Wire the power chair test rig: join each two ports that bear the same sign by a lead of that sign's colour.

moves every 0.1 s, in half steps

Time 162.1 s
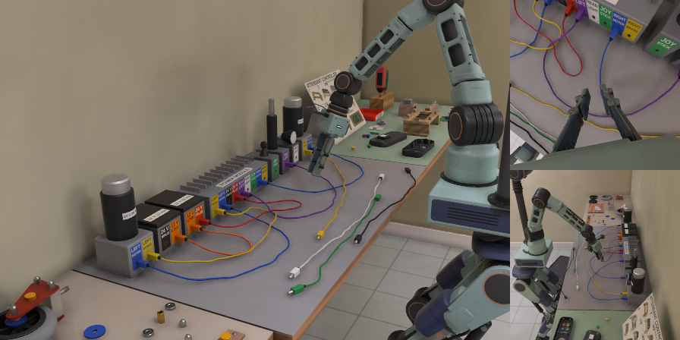C519 R543642663465593488468500595025e628517649

R488502390500474500500
R488502390498474500500
R488500390498474500500
R488500390498472500500
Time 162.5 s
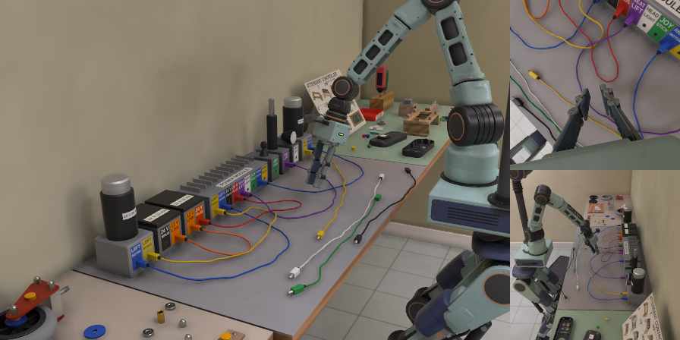C519 R541643638468593482451500587025e624515644

R490502388498472500500
R490502390498474500500
R488502388498474500500
R488500390500474500500
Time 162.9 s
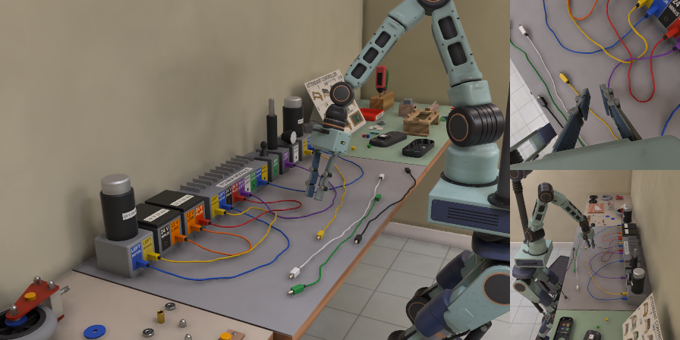C519 R539643614472593476434500575025e618514639

R490502390500474500500
R490502398498476500500
R491502414498480500500
R492500438498484500500
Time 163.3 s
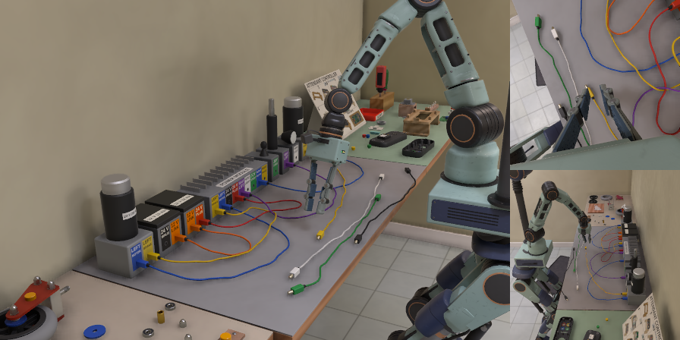C519 R536643593477593471422500562025e609515633

R497500466
R500500490
hold
hold
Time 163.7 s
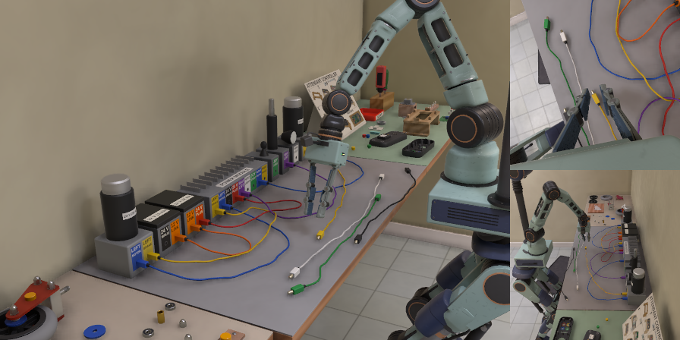C519 R536643588478593470420500559025e608515633

R504512504500492500500
R510524510500484500500
R515534513500478500500
R519542513500476500500
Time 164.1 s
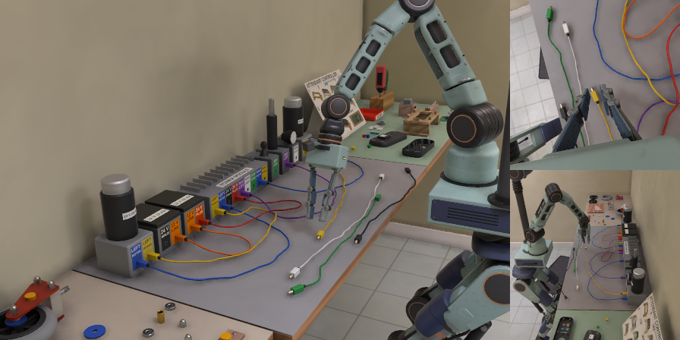C519 R538648590481593468414500551025e605518638

R516548511500478500500
R512548510500482500500
R506538506
R502526502
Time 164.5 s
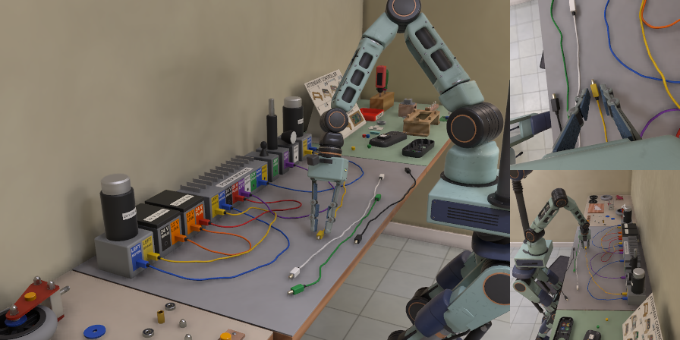C519 R541658592486593465408501539025e599525644

R500514500502498500500
R500504500
R500504500500500500500
hold
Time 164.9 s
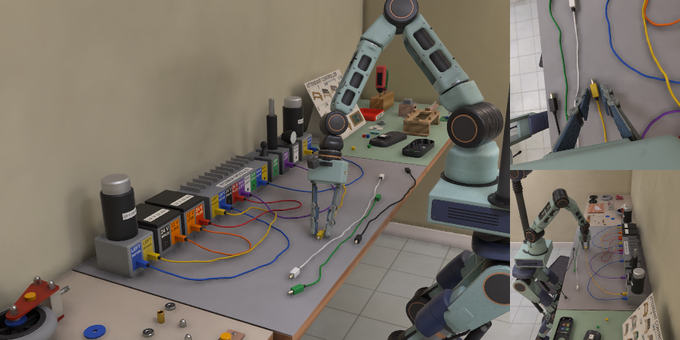C519 R541659592486593465408500538025e598525644

R500504500500500500490
R500502500500500500490
R498500500500500502490
R498498500500500502485
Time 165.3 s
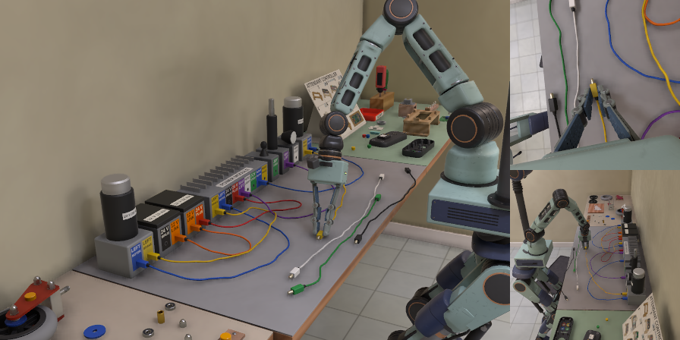C519 R541659592486593465408500539014e598526645

hold
hold
R500472502500510500500
R500446506500522500500
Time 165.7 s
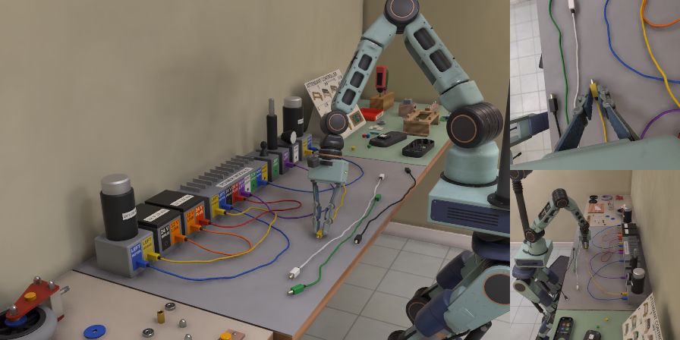C519 R540657592484593466409500541012e600524644

R497442522500530500500
R491454538500534498500
R488470554498536498500
R484482565500538500500
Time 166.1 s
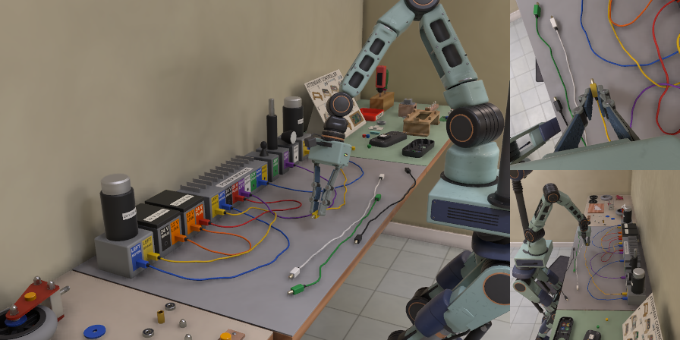C519 R539646600477593471422500562012e611516639

R483492571500538500500
R481496575500538500500
R481498577500538500500
R481498577502538500500
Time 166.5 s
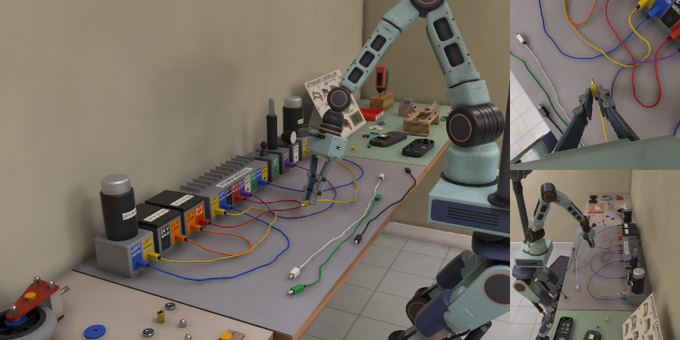C519 R535645616470593478443501582012e614515639

R481498577502536500500
R483498575502536500500
R483498575502538500500
R481496575502538500500
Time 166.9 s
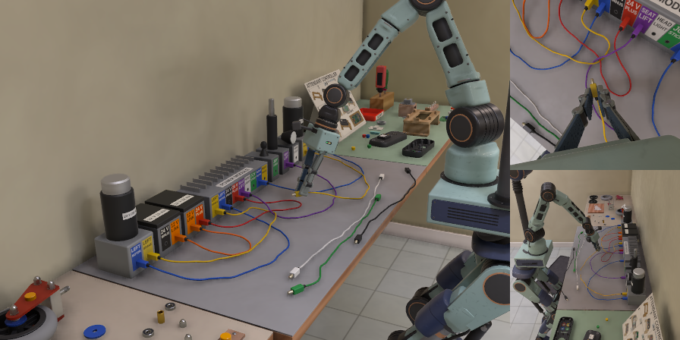C519 R531645632465593488468501595012e614514637

R481496577500538502500
R481498577500538502500
R481498575500538500500
R481498573502536500500
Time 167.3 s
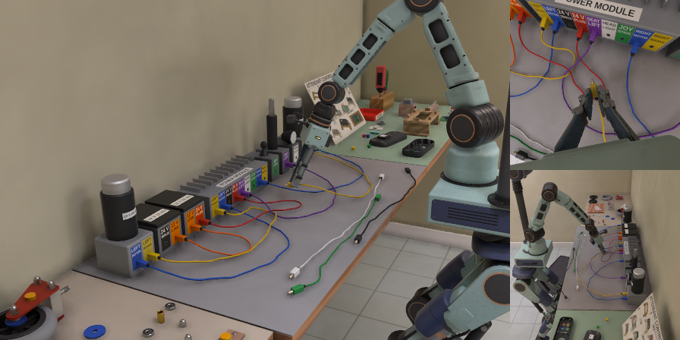C519 R527644649463593498496501600012e611515637

R481498575502538500500
R481498575502538500500
R479500575500538500500
R477506573500538500500
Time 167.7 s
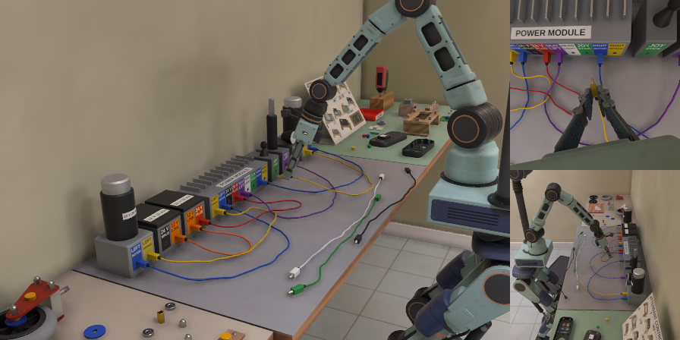C519 R522644665464593509524501597012e605517635

R475518567502534500500
R470528559502532500500
R472536543502524500500
R477536525502516502500
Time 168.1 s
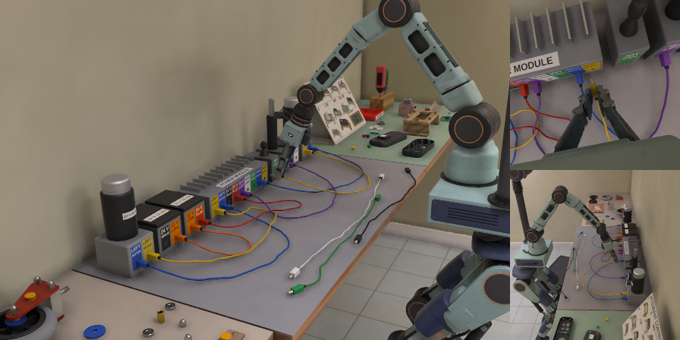C519 R516650678468593517546500589012e594523636

R486522511
hold
R500500500500500500500
hold
hold
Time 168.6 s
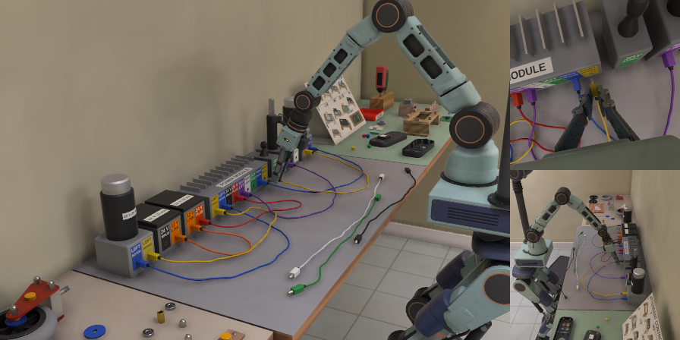C519 R514653679467593519549500587012e591525636

R494500504
R488500508
R486500509
R488500506
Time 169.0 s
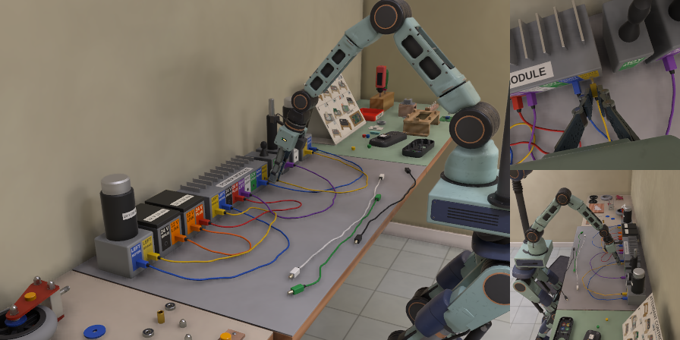C519 R512653681467593518549500587012e590526637

R488500506
R490500504
R492496504
R492496502500500502500
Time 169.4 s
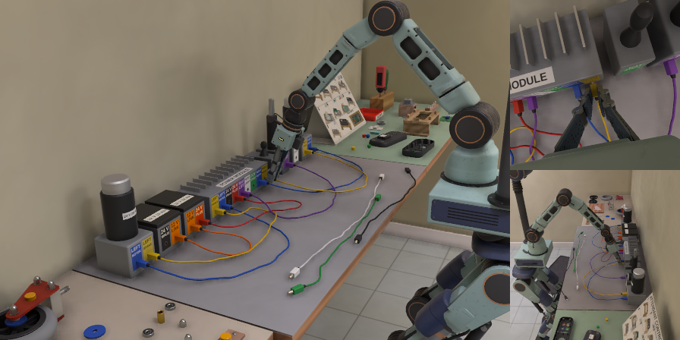C519 R511653682468593518549500587012e589527637

R494498502
R494500502
R494500502502500502500
hold
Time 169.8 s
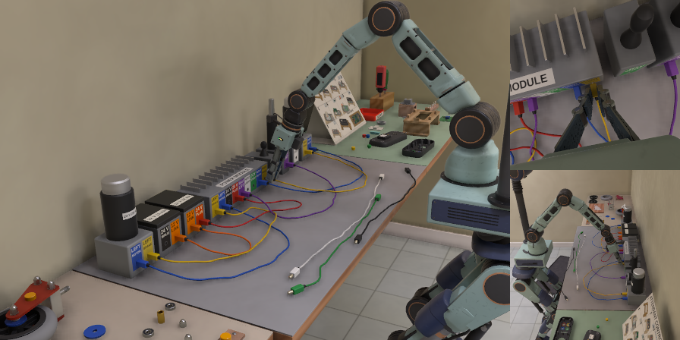C519 R510653682467593519549500587012e589528637

hold
R492500504
R488500506
R486500509
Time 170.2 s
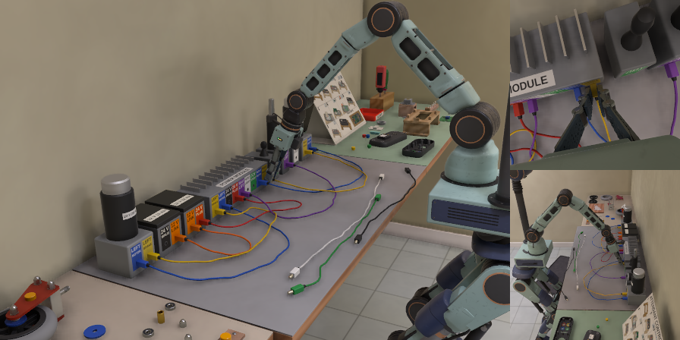C519 R509653682467593519549500587012e588528637

R486500509
R486500509502500504500
hold
hold
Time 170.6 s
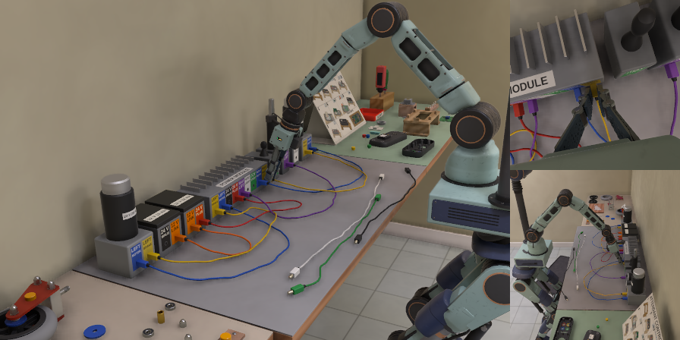C519 R509653682468593518549500587012e588529638

R494500504502500502500
R500500500500500502500
R502500498
R502500500500500500500
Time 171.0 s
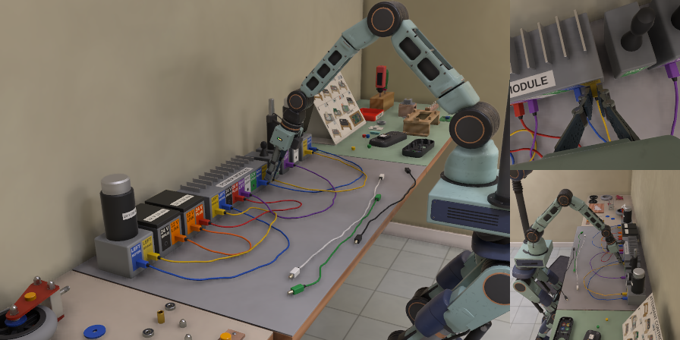C519 R509653682467593518549500587012e589528638

hold
hold
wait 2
R500500500500500500513
hold
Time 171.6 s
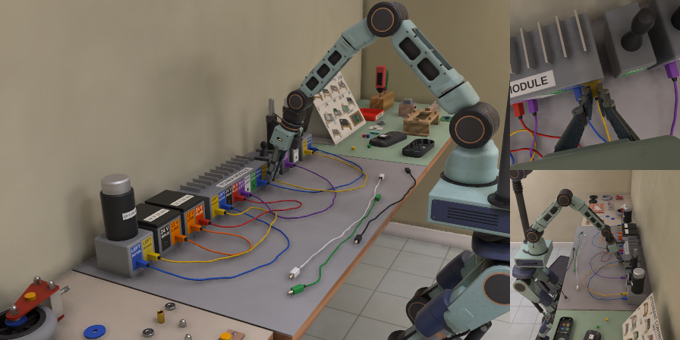C519 R509653682467593518549500587014e589528637

hold
hold
hold
hold
R506484498500504500500
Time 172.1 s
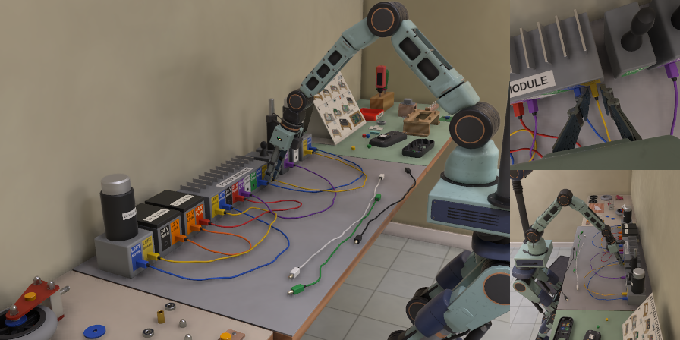C519 R509653682467593518549500587025e589528637

R518460495500514500500
R540448494500524500500
R564454502500532500500
R584472511500536500500
